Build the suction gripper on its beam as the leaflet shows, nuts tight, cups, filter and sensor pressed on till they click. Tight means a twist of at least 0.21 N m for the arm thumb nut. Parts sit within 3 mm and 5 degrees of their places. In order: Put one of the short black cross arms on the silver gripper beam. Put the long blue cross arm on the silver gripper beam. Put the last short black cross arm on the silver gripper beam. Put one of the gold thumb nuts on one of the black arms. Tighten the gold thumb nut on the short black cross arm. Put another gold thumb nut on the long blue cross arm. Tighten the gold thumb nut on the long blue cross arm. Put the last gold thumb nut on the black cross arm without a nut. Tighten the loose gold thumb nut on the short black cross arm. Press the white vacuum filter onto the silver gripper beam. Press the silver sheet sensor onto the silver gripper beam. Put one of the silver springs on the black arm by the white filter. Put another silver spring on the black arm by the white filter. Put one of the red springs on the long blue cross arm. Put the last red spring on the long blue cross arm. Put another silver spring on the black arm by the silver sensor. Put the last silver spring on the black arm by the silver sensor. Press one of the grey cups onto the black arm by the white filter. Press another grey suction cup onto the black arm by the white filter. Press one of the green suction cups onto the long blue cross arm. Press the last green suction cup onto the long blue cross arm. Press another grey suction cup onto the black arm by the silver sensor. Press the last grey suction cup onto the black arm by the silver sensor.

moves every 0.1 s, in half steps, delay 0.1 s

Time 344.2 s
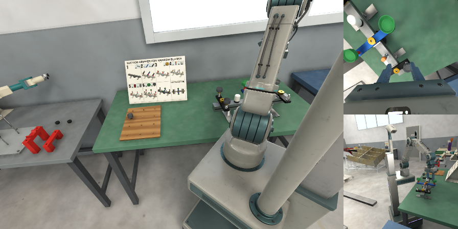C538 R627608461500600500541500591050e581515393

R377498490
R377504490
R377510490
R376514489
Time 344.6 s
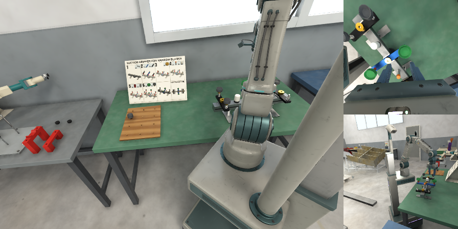C538 R597607459500600500541500591050e569508386

R376516489
R378518488
R378520488
R377520490
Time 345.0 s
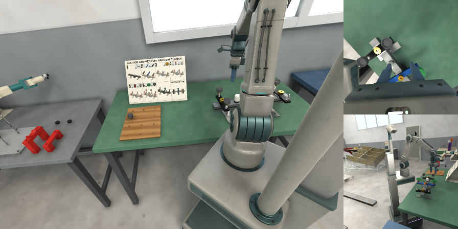C538 R570610456500600500541500591050e561506382

R377520490
R379520491
R378520488
R378520488
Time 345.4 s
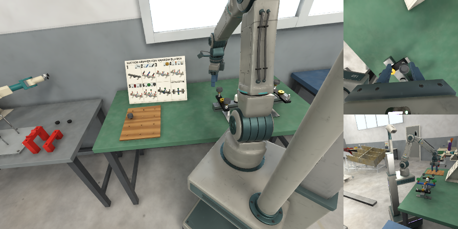C538 R547614454500600500541500591050e554506382

R377520490
R377520490
R377520490
R378520488
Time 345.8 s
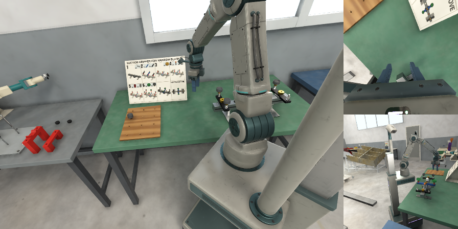C538 R517619452501600499541500591050e546508386

R378520488
R377520490
R377520490
R378520488
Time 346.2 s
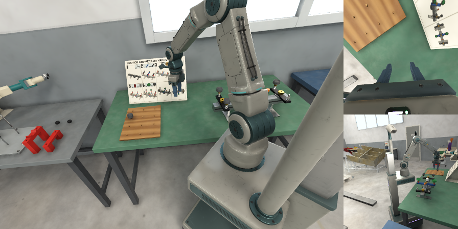C538 R491624449501600499541500591050e535512392

R378520488
R377520490
R377520490
R378520488
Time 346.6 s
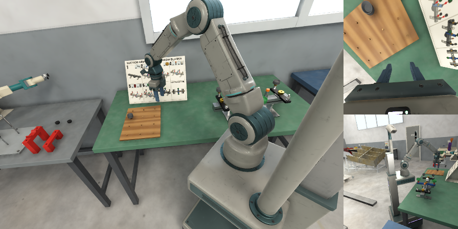C538 R464628447501600499541500591050e521520397

R380520489
R380522489
R380524489
R385528489
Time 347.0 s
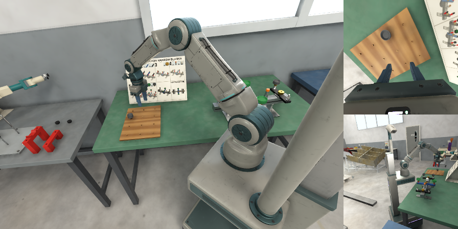C538 R438633445501600499541500591050e505532400

R402534491
R423538493
R453536496
R476532499
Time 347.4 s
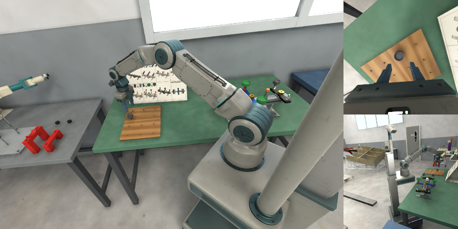C538 R420639443501600499541500591050e490548401

R491520500
hold
R502500501502500501500
R502498501
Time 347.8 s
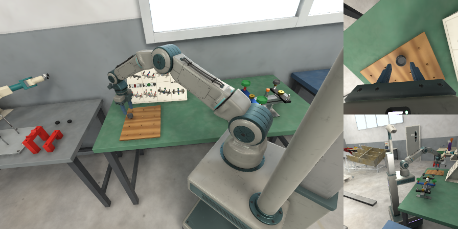C538 R417644443500600500541500591050e487553402

hold
hold
R500512500
R502526501
R501542503
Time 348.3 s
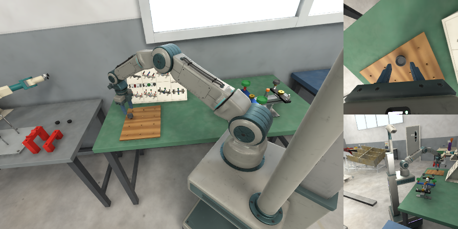C538 R417644443500600500541500591050e487553401

R499546502
R500540500
R500530500
R502516501
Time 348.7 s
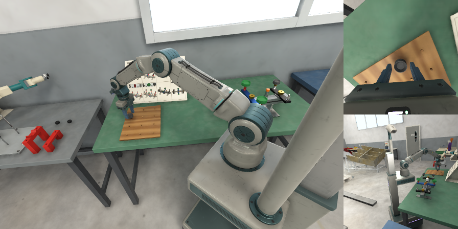C538 R417652443500600500541500591050e486557403

hold
hold
hold
R500500500500500500460
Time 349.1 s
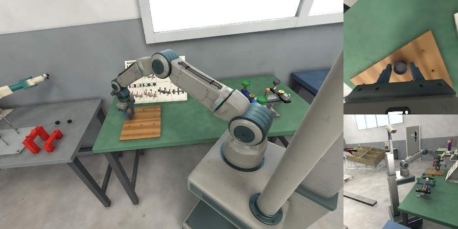C538 R417655443500600500541500591050e485558403

R500500500500500500460
R500500500500500500465
hold
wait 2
R500482500
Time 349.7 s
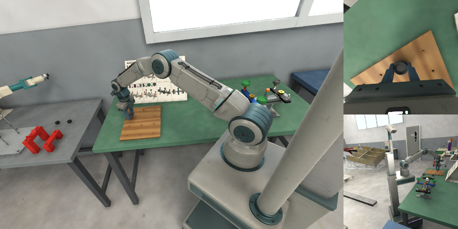C538 R417655443500600500541500591034e485558403

R503460499
R516434499
R534418499e539436497
R564416498
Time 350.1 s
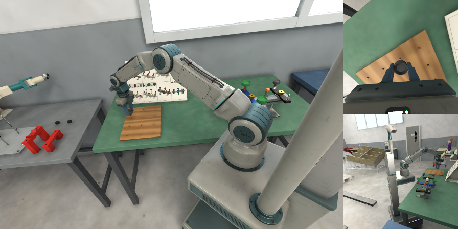C538 R418648443500600500541500591034e488553402

R591428496
R608442494
R614454495
R619464495
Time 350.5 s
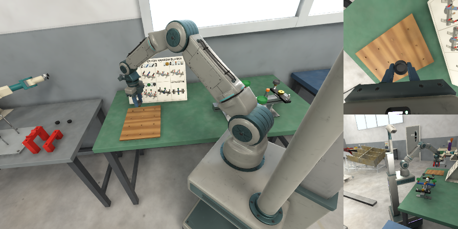C538 R436632442500600501541500591034e502534400

R621470496
R623476495
R623480495
R625484496
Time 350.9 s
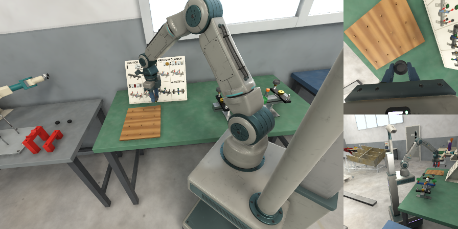C538 R465625441500600500541500591034e519519394

R625486496
R623486496
R623486496
R623488495
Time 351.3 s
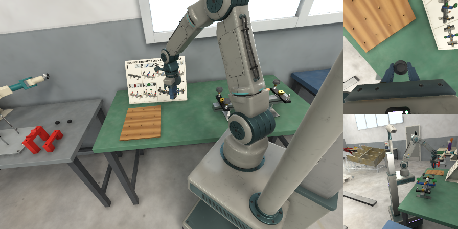C538 R488622440500600500541500591034e534510387

R623488495
R623488495
R623486495
R623486495
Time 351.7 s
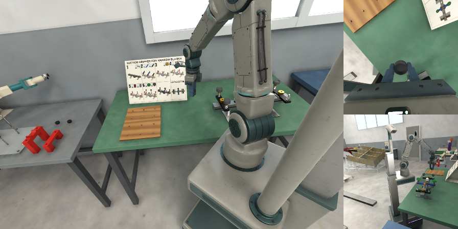C538 R515619439500600500541500591034e546505378

R623488496
R623488496
R623488495
R623486495
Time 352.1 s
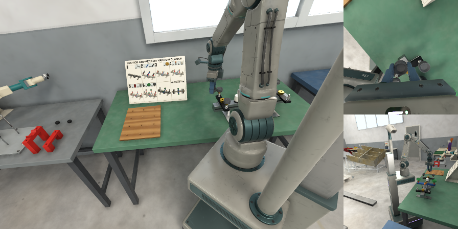C538 R545616438499600500541500591034e553502370

R623486495
R623488496
R623488495
R623488495
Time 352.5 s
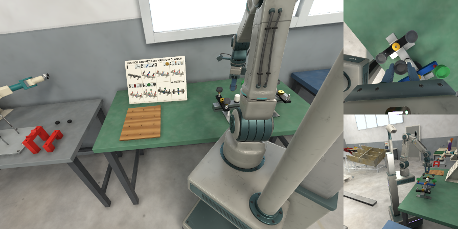C538 R572613437499600500541500591034e557502367

R623486496
R623488496
R623490495
R623494495
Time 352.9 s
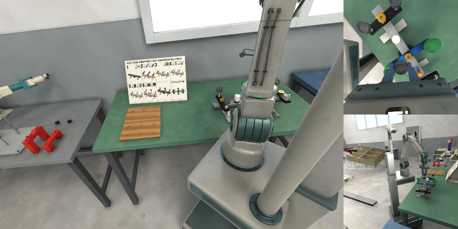C538 R595611436499600500541500591034e563503370

R623498495
R623508496499500497500
R616518496e557524542
R596532496e557526538
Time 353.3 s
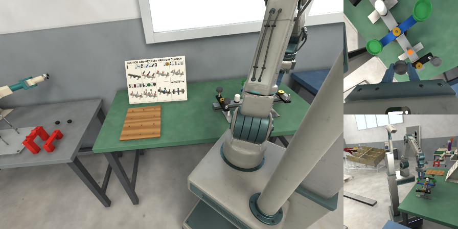C538 R625611434500600500541500591034e571506379

R573542496
R541542498
R518536500
R504520500
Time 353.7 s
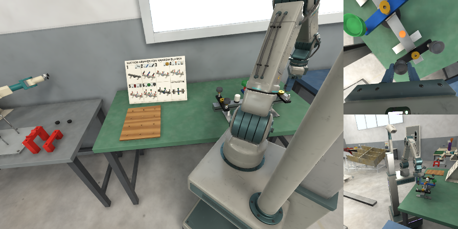C538 R638619434500600500541500591034e582511386

R500506500
hold
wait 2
R503500499
R506500496
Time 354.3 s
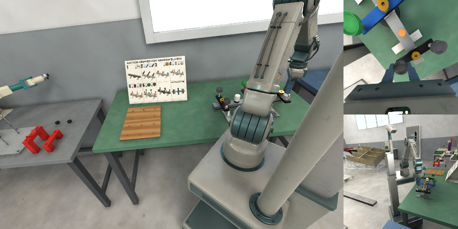C538 R639621434500600500541500591034e583512387

R509500496
R511502496
R511504496
R511504496
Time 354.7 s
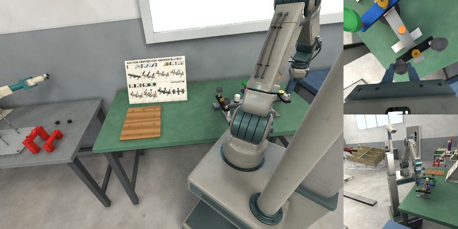C538 R641622433500600500541500591034e584513387

R509502496
R506506496
R503510499
R500512500
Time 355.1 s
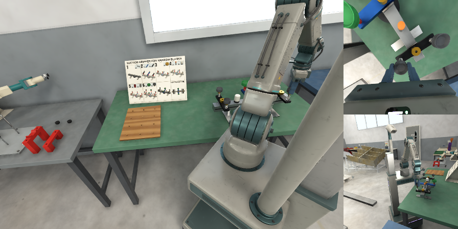C538 R642623432500600500541500591034e585513388

R498510499
R500510500
R500514500
R500514500
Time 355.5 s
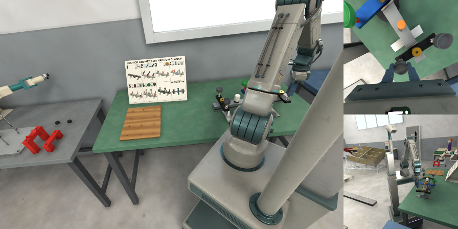C538 R642625432501600500541500591034e586514389

R498510499
R497514501
R497518501
R500500500
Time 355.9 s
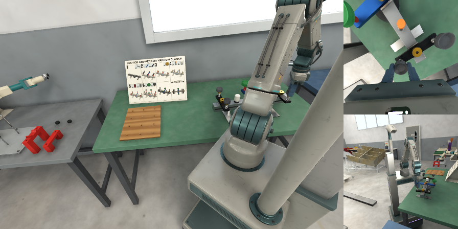C538 R643626432500600500541500591034e587514389

hold
hold
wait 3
R497498501
R497496501
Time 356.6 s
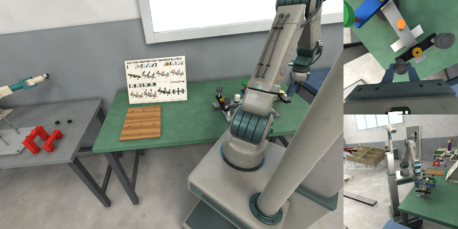C538 R643626432500600500541500591034e587514389

hold
hold
hold
R498500499
hold
hold
hold
R500500500
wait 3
R500500500500500500516
hold
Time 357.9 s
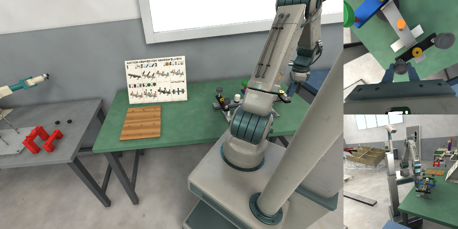C538 R643626432500600500541500591034e586514389

hold
hold
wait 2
R498480499
R496456498
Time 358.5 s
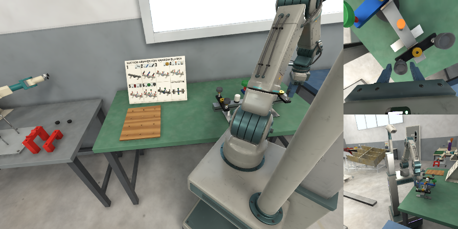C538 R642626432500600500541500591050e587514389

R493432496
R488418492
R479412480
R469412469
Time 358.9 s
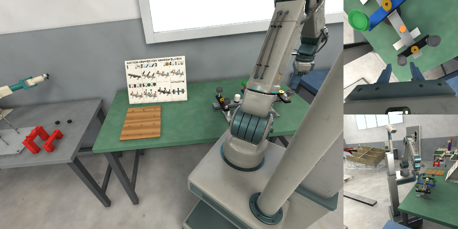C538 R641610431500600500541500591050e581510383

R462422463
R462440463
R470470470
R479492480
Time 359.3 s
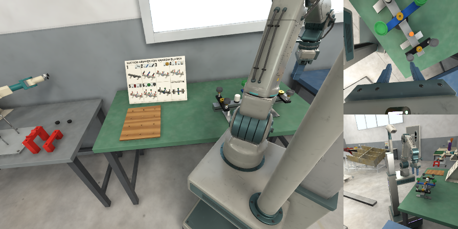C538 R633595423501600500541499591050e572504371

R489502490
R496502498
hold
hold
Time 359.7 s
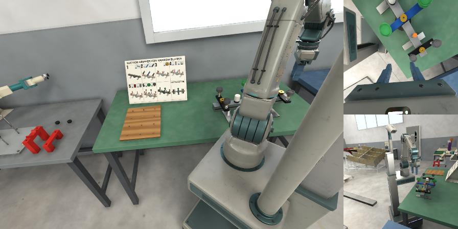C538 R631596421500600500541500591050e570503368

hold
hold
hold
hold
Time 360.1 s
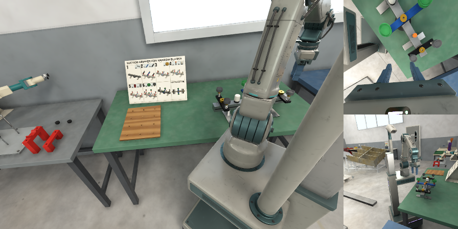C538 R631596422500600500541500591050e570503368

hold
hold
hold
hold
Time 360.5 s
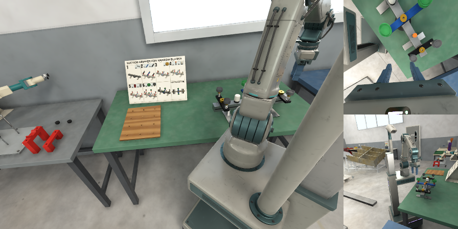C538 R631596422500600500541500591050e570503368

done
